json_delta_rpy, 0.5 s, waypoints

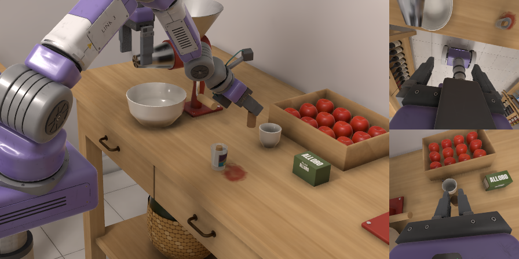R 638 -52 139, 74 -5 -67, -6 -100 0, 21. L 408 134 262, 0 0 -100, 0 -100 0, 94. Camera -315 -1191 819, 50 74 -45, 83 -55 3

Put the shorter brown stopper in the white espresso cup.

{"right": {"position": {"x": 62.4, "y": 11.0, "z": -5.8}, "rotation": {"roll": 0.0, "pitch": -0.1, "yaw": 0.0}, "grip": 0.21}, "left": {"position": {"x": 0.0, "y": 0.0, "z": 0.1}}}
